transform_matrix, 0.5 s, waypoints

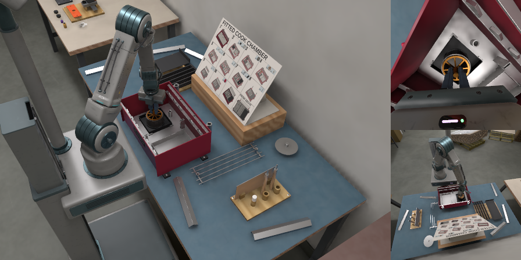R 347 248 90, 0 -1 -100, 75 -66 0, 12. Base. Camera -10 -899 1252, 30 61 -74, 89 -45 0
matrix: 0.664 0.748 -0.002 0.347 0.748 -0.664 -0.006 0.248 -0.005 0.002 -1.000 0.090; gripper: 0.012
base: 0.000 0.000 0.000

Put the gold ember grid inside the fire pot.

matrix: 0.663 0.749 -0.002 0.347 0.749 -0.663 -0.006 0.248 -0.006 0.003 -1.000 0.056; gripper: 0.000
